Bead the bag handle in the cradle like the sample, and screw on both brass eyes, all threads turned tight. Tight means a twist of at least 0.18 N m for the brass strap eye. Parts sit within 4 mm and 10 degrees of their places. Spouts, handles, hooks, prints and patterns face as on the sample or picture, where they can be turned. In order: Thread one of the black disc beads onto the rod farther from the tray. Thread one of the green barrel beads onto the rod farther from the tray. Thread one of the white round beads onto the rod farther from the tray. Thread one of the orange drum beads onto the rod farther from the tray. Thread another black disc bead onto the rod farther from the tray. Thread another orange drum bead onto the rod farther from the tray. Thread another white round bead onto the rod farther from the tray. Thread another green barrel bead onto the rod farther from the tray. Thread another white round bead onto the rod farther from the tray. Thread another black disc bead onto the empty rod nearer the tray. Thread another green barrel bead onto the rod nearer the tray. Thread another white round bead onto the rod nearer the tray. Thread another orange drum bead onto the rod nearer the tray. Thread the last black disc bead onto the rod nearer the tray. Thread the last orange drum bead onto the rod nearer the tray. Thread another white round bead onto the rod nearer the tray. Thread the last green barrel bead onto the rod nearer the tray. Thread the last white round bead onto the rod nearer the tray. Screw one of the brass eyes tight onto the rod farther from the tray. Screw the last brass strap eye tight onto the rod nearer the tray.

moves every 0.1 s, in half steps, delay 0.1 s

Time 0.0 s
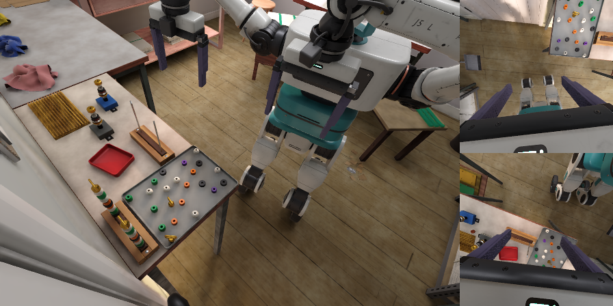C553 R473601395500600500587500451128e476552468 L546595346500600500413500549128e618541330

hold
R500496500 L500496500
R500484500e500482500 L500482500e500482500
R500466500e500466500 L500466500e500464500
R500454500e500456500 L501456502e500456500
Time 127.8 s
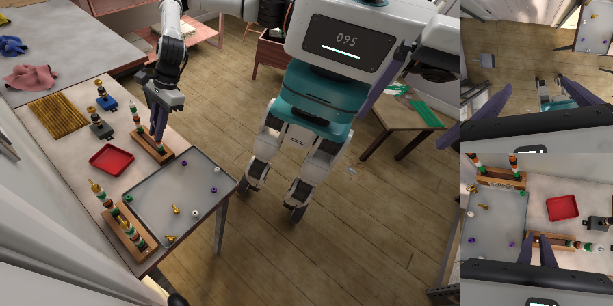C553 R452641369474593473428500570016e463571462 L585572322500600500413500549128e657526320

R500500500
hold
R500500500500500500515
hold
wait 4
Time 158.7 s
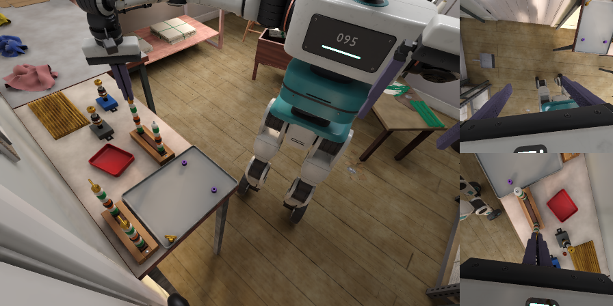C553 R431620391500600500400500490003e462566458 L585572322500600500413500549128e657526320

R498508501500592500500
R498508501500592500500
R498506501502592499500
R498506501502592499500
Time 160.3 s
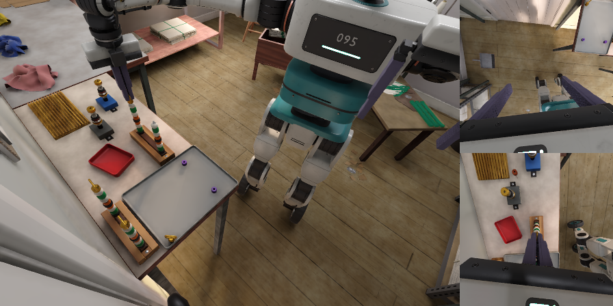C553 R431621391500600500591500542003e462568458 L585572322500600500413500549128e657526320

R498506501500594500500
R498506501500572500537
R498506501500534500500
hold
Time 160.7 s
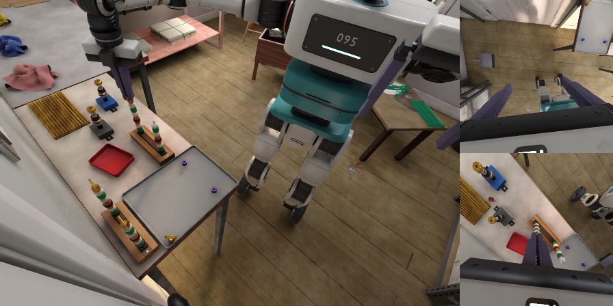C553 R431621391500600500599500486007e462568458 L585572322500600500413500549128e657526320

hold
hold
R501498502
R500496500500480500500
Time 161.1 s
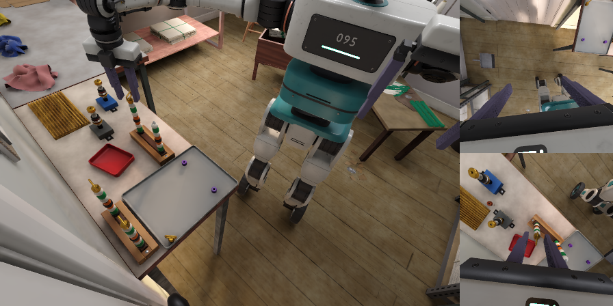C553 R431621391500600500599500484040e462568458 L585572322500600500413500549128e657526320

R500496500500442500500
R502498499500416500500
R500500500500410500500
R500500500500410500500
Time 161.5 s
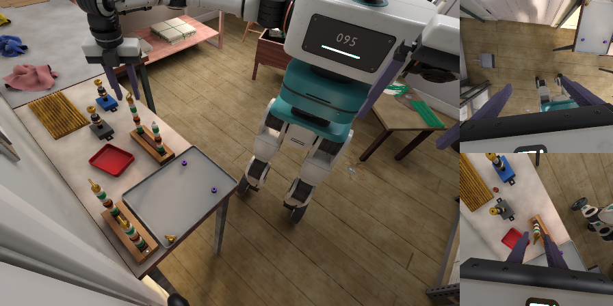C553 R431621391500600500595500531040e462568458 L585572322500600500413500549128e657526320

R500500500500410500500
R500500500500408500500
R500500500500408500500
R500500500500410500500
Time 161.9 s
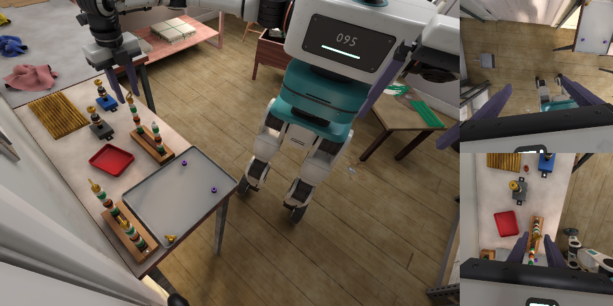C553 R431621391500600500553500585040e462569458 L585572322500600500413500549128e657526320

R500500500500410500500
R500500500500410500500
R500500500500408500500
R500500500500408500500
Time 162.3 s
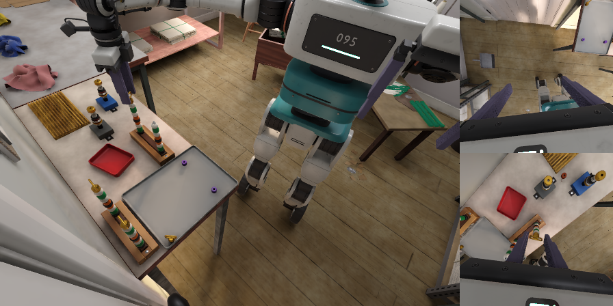C553 R431621391500600500487500599040e462569458 L585572322500600500413500549128e657526320

R500500500500410500500
R500500500500410500500
R500500500500408500500
R500500500500408500500
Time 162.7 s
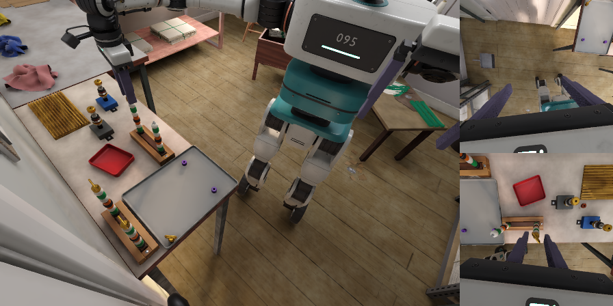C553 R431621391500600500426500567040e462569457 L585572322500600500413500549128e657526320

R500500500500410500500
R500500500500410500500
R500500500500410500500
R500500500500410500500
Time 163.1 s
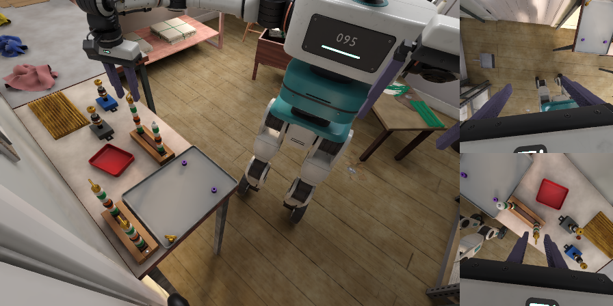C553 R431621391500600500400500504040e462569457 L585572322500600500413500549128e657526320

R499500498500408500500
R499500498499408498500
R500500500499410498500
R500500500500410500500
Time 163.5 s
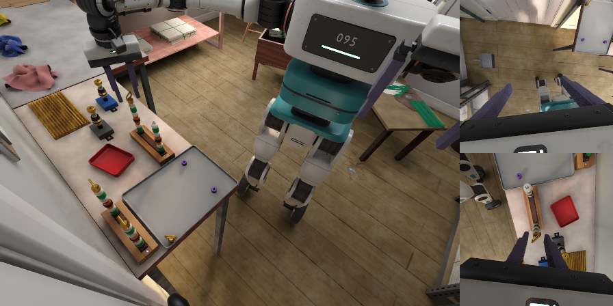C553 R431621391500600500421500439040e462570457 L585572322500600500413500549128e657526320

R500500500500408500500
R500500500500408500500
R500500500500410500500
R500500500500410500500
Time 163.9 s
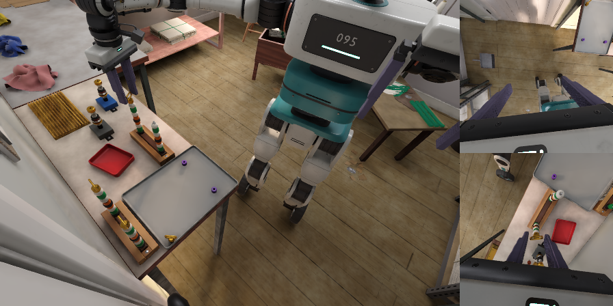C553 R431621391500600500479500402040e462570457 L585572322500600500413500549128e657526320

R500500500500410500500
R500500500500408500500
R500500500500408500500
R500500500500410500500
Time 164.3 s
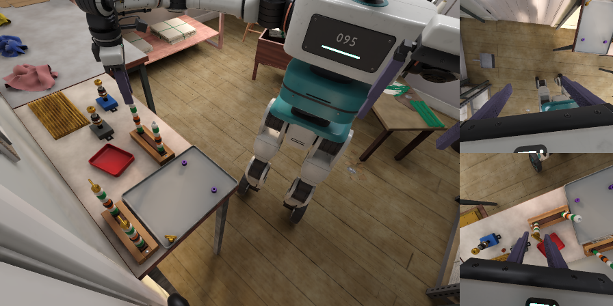C553 R431621391500600500547500412040e462570457 L585572322500600500413500549128e657526320

R500500500500414500500
R500500500500444500500
R500500500500480500500
hold
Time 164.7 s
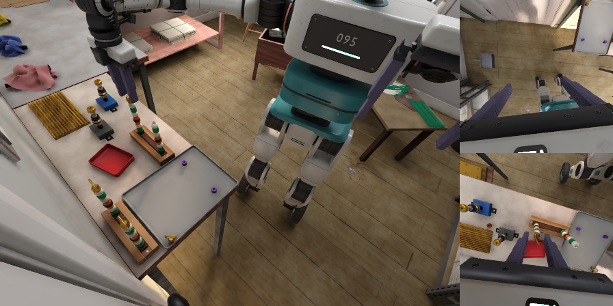C553 R431621391500600500584500445040e462570457 L585572322500600500413500549128e657526320

hold
R500500500500500500460
hold
hold
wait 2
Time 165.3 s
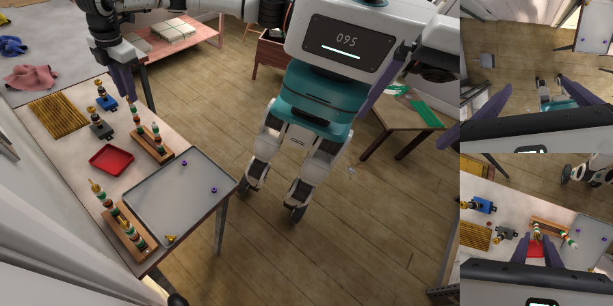C553 R431621391500600500584500446010e462570457 L585572322500600500413500549128e657526320

hold
R500500500500522500500
R500500500500564500500
R500500500500596500500
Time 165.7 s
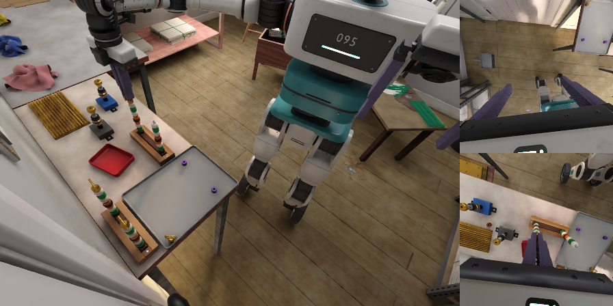C553 R431621391500600500576500435003e462570457 L585572322500600500413500549128e657526320

R500500500500608500500
R500500500500610500500
R502500499500610500500
R502500499500610500500e500496503
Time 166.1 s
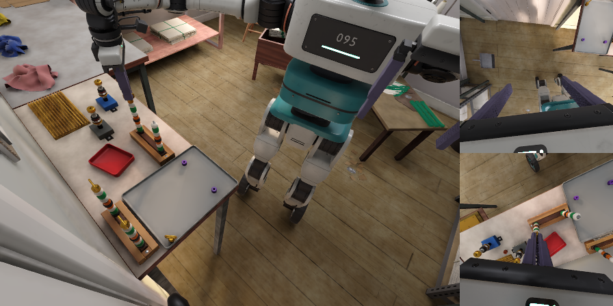C553 R431621391500600500504500400003e462571457 L585572322500600500413500549128e657526320

R500500500500610500500
R498500501500608500500
R500500500500608500500
R500500500500610500500
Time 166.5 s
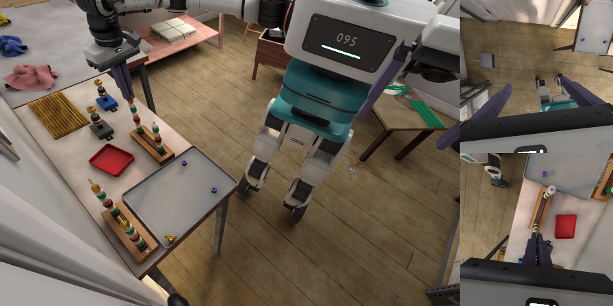C553 R431621391500600500429500430003e462571457 L585572322500600500413500549128e657526320

R500500500500610500500
R500500500500610500500
R500500500500610500500
R500500500500610500500e498492501
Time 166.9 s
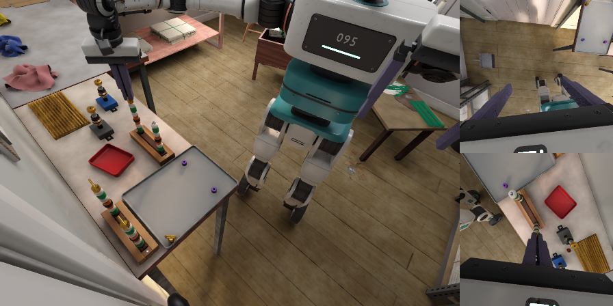C553 R431621391500600500400500506003e462571457 L585572322500600500413500549128e657526320

R500500500500610500500
R500500500500608500500
R500500500500608500500
R500500500500610500500
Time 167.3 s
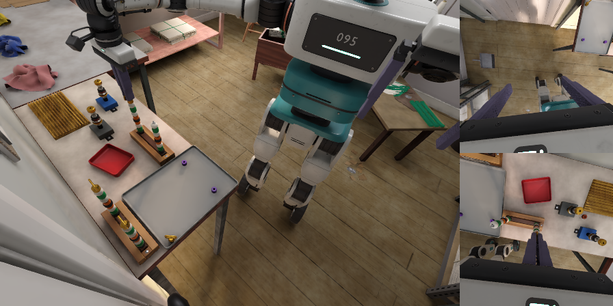C553 R431621391500600500438500578003e462570457 L585572322500600500413500549128e657526320

R500500500500610500500
R500500500500610500500
R500500500500610500500
R500500500500610500500
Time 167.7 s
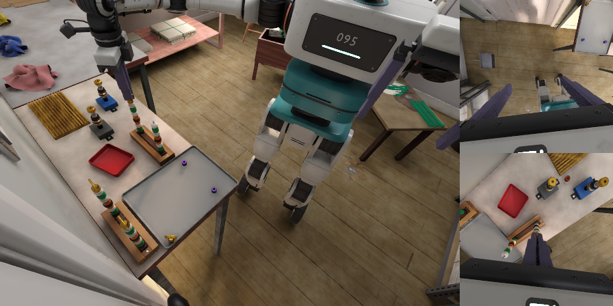C553 R431621391500600500517500599003e462571457 L585572322500600500413500549128e657526320

R500500500500608500500
R500500500500608500500
R500500500500610500500
R500500500500610500500
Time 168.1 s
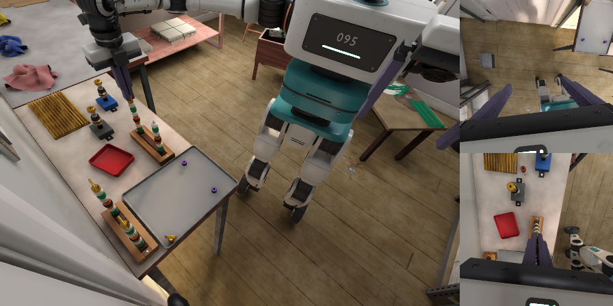C553 R431621391500600500584500554003e462571457 L585572322500600500413500549128e657526320

R500498500500610500500e499496498
R500498500500588500537
R500498500500544500500
R500500500500512500500
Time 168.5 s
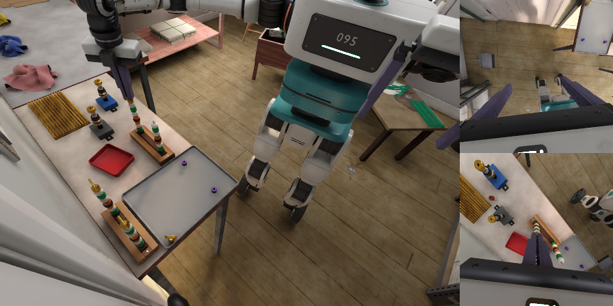C553 R431621391500600500599500486003e462571457 L585572322500600500413500549128e657526320

hold
hold
hold
hold
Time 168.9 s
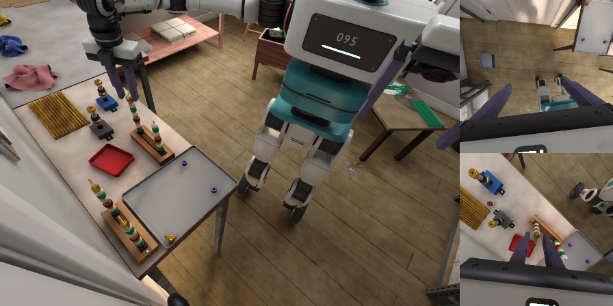C553 R431621391500600500599500484040e462571457 L585572322500600500413500549128e657526320

hold
R500500500500478500500
R500500500500436500500
R500500500500404500500
